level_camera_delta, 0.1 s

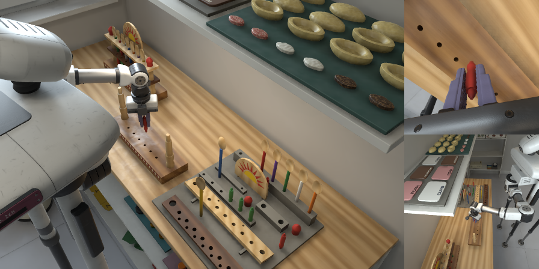R -214 978 1090, 1 100 0, 99 -1 11, 14. Base. Camera 1101, 0 69 72, 100 0 0

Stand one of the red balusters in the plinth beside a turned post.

R455511535501498500486 B500500500
